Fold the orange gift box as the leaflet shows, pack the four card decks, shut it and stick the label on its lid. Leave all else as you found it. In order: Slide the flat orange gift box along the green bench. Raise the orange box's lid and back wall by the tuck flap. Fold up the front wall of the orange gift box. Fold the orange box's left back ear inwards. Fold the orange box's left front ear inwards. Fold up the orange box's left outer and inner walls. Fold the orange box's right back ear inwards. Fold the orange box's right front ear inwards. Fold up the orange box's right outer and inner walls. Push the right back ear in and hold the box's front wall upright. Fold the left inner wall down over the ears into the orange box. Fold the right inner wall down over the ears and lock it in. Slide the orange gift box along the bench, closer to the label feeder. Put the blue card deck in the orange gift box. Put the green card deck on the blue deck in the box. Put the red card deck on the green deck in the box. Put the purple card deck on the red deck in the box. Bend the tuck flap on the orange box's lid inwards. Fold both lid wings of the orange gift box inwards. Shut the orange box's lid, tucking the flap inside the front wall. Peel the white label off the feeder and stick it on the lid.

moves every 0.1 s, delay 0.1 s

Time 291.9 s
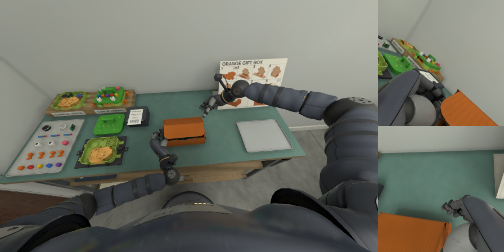C556 R519633367437567460495548588096t515488623i521606624m504606625r488607622l473602603e608570311 L470639338519519596594524477000t515459624i521444626m505447625r488447620l472449609e413626256 E494556

R471515508489487497500
R469520502490488497500
R471520496491490498500
R482516490494494499500
R494510487498498499500
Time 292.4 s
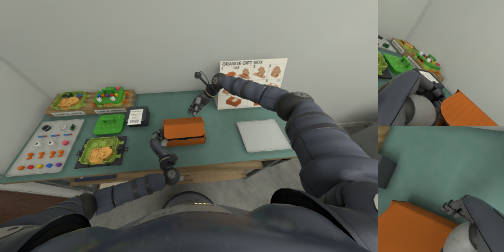C556 R503642368455557432477567571096t515488623i521606624m504606625r488607622l473602603e581578323 L470639338519519596594524477000t515459624i521444626m505447625r488447620l472449609e414626256 E494556

R501505491
R502502497500500500500
hold
hold
R502499499 Lt498491497i500509497m499500500
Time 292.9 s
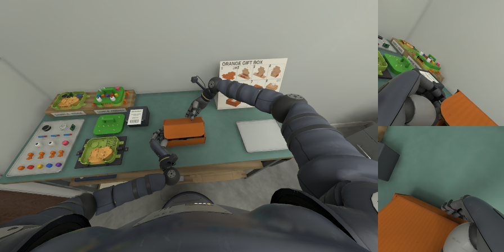C556 R503644365456557431476567570096t515488623i521606624m504606625r488607622l473602603e582579323 L470639338519519596594524477000t515459624i521444626m505447625r488447620l472449609e413626256 E494556

R504499497 L501502500t499497499i500503499m499500500
L500502497t500501500i500499500m500499500r500499500l500499500
R501500499 L499501492t500502500i500498500m500498500r500497500l500497500
L496498481499501504500t500503500i500497500m501496500r500496500l500496500e494502481
Re501496501 L495494471498501507500t499504500i500496500m501495500r500495500l500495500e490502474
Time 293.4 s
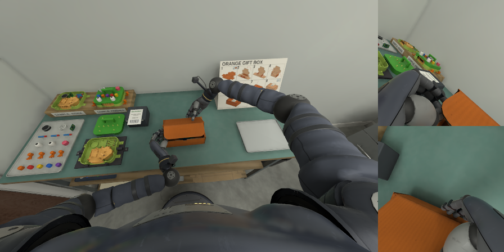C556 R504643364456557431476567570096t515488623i521606624m504606625r488607622l473602603e583579322 L469639335520520596594525476004t516462625i521442626m504445625r488445620l472447609e412627252 E494556

L501492467497502512500t499512499i500489499m500488500r500488501l500487500
L509493469497503516500t500518500i500484500m500486500r500482501l500481500
R500502500 L516495477497504517500i500488500m499487500
R500504500 L521496484497504518500t500509500m500491500l501489500
R500504500t499500500 L522497487497503518500
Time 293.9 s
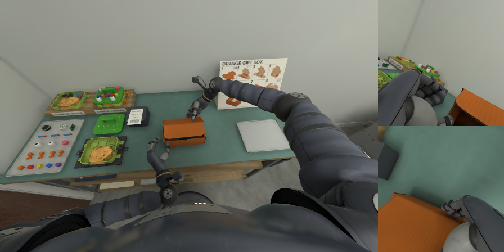C556 R504643365456556430477568570096t516487623i521606624m504606625r488607622l473602603e583578323 L474636320518531594583547469038t515480625i521426626m504429625r488426621l472427609e411627245 E494556

R500504499 L522498487496503517500l500497500
R500504499t497503501 L523498486496504517500e511504503
R500505499 L523497487497504518500
R500505500t497505501 L522497490497504518500
R500505500t496506502 L522497492496503518500
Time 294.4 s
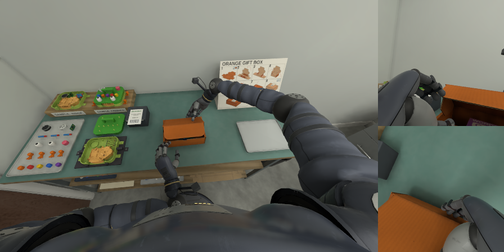C556 R504645364456556430476568570096t517484622i521606624m504606625r488607622l473602603e582579323 L486635313511542590560569460041t515482625i521425626m504425625r488425621l472423609e417630246 E494556

L522497495496503518500
Rt496506502 L521497500496504517500
Rt496507502 L520497506496504517500e512502512
L520498510497504518500e513501515
Rt497507502 L520498513497504518500e514501515
